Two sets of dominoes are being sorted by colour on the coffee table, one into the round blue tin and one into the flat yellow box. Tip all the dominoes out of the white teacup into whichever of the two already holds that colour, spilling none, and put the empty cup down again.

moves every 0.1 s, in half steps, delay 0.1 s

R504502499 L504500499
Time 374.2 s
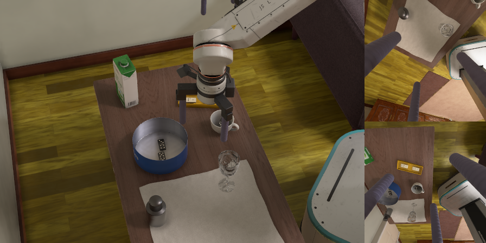C550 R532816634500600500549500587116e620704613 L516790497500600500549500587116e605679521

L507506517502498501500
L513518540505496505500
L520530563506496507500
L526538578508494506500
L528546586510494507500
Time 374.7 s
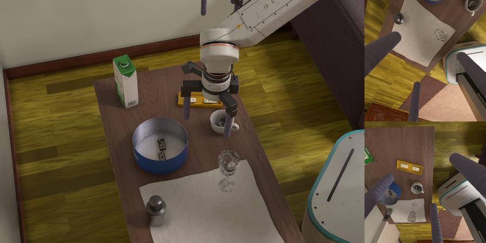C550 R532816633500600500549500587116e620704613 L518794505497600503547499588116e607679523

L528550586511494509500e472506497
L528552584510494507500e465508495
L529554581510494507500e454508486
L528558579510494507500e445508482
L526560578510494507500e438516493
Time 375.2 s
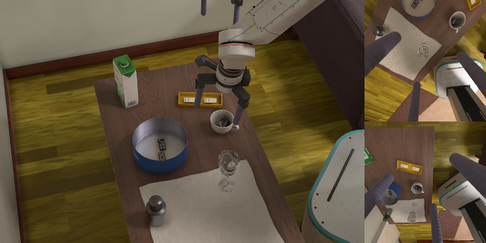C550 R532816634500600500549500587116e620704613 L525810530489599512541494591116e610679525

R504500501 L523566575510494507500e430524503
L524568572510494507500
L521570569510494506500
L518574565510494506500
L516578564510496507500
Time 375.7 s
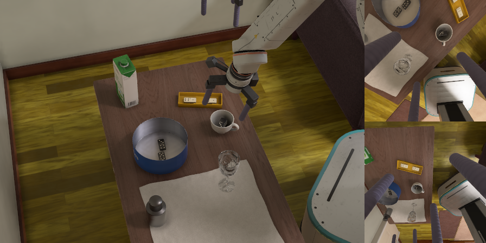C550 R532816634500600500549500587116e620704613 L531829550482597519536488593116e600683525

L515580560508496508500
L511582555508494506500
L509584554508494506500e353600450
L508588550508496506500e366616461
L505590548508496506500e387626476
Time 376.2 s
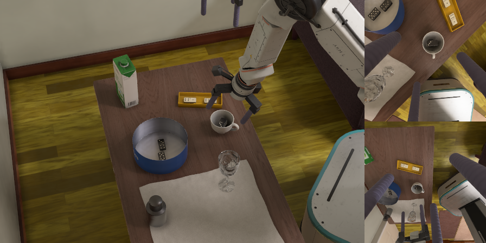C550 R532816633500600500549500587116e620704612 L534852566476594525532484593116e570697515

L503582539508496506500e413618487
L500568529507496504500
L499542519505498503500
L502518506
hold
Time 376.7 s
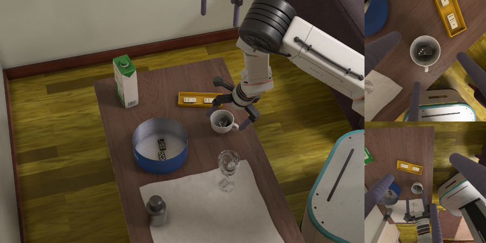C550 R532816633500600500549500587116e620704612 L534869574472592529530480593116e552720514

hold
hold
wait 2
L504502501
hold
hold
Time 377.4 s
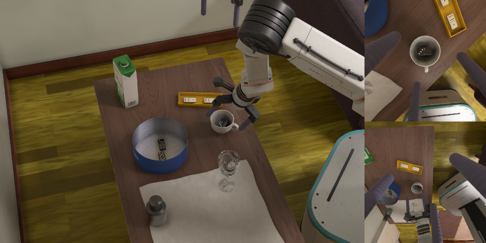C550 R532816633500600500549500587116e620704613 L535869574472591529530480593116e551721513

L502504501
L497518505
L493534510
L487548514
L486556516501500502500
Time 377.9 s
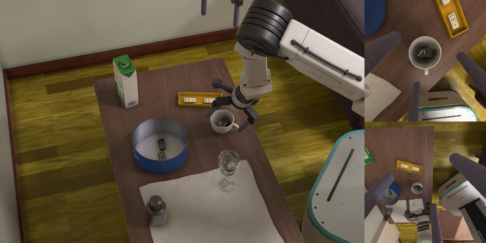C550 R532816633500600500549500587116e620704613 L534872575472591529530480593116e550725515

L487554514
L491544511
L494532508
L498520507
L499510504
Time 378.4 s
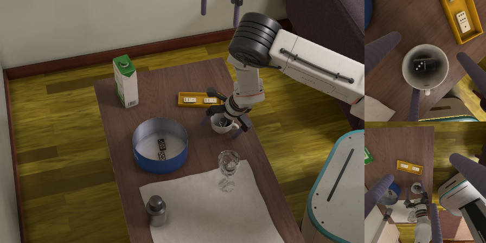C550 R532816633500600500549500587116e620704612 L530886579471591529530480593116e547738519

hold
hold
L504500499500500500460
L502500499500500500460
L502500499500500500460
L502500499500500500460
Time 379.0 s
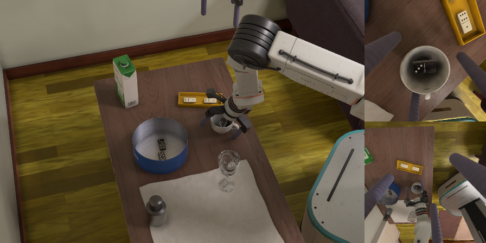C550 R532816633500600500549500587116e620704613 L530888579471591529530480593109e546739519

L502500499500500500479
hold
hold
L502502501
hold
hold
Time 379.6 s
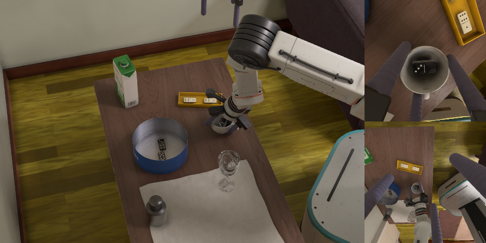C550 R532816633500600500549500587116e620704612 L530887579472591529530479593076e546739519

L502492499
L504482499
L502468499499498502500
L501456498
L497442497500500500500
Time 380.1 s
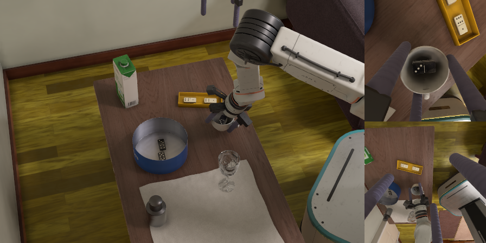C550 R532816633500600500549500587116e620704613 L530882579471591529530480593075e548735519

L492436492
L473434478498500501500e517450487
L454436463494500502500e527448499
L438454451488500501500e535458528
L428472443483498505500e542478561
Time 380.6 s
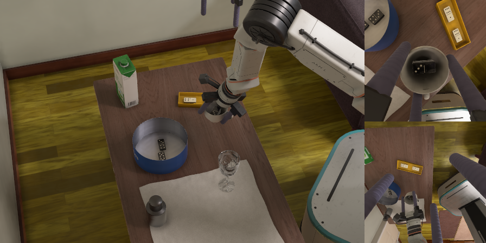C550 R532816633500600500549500587116e620704613 L522865573471592526530483594075e554717517

L423486441481498507500e541500580
L423494439483500505500
L422498437485500504500
L422502437485500506500
L425508438487500506500
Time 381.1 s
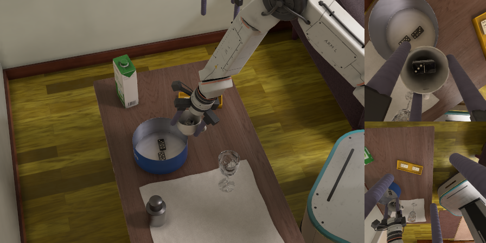C550 R532816634500600500549500587116e620704612 L501863558468594513530497595075e566713533

L427510439489500505500
L434510444491500505500
L445510451494498502500
L456508462496498501500
L470506473
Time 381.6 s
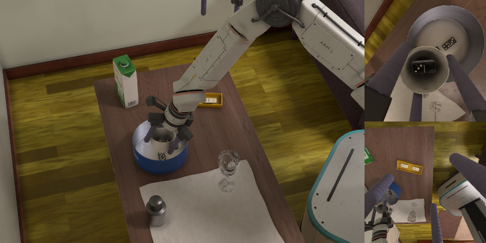C550 R532816633500600500549500587116e620704612 L480866541465594504530507595075e563723538

L487502485
L499500496
hold
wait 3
L504496499
hold
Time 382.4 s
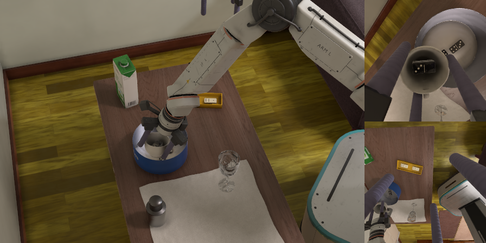C550 R532816633500600500549500587116e620704612 L477867539465593504530508595075e561725537

hold
hold
hold
Le478528489
hold
Le476524480
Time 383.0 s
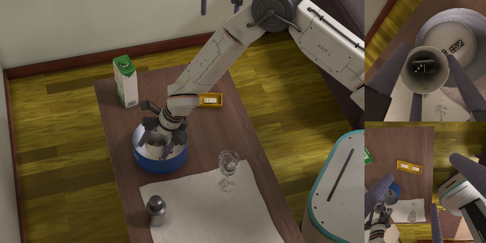C550 R532816633500600500549500587116e620704612 L477867539465593504530508595075e560725536

hold
Le476526482
hold
Le476526482
hold
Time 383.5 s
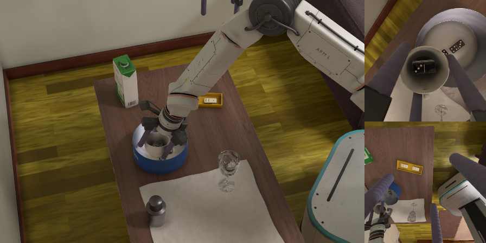C550 R532816633500600500549500587116e621704613 L477867538464593504530508595075e559723532

Le476528482
hold
Le476528482
hold
Le476528482
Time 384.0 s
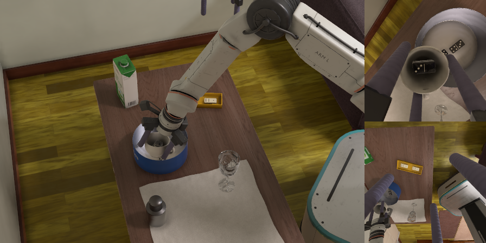C550 R532816633500600500549500587116e621704612 L477867538464593504530508595075e557723528

hold
Le476528480
hold
Le475528478
hold
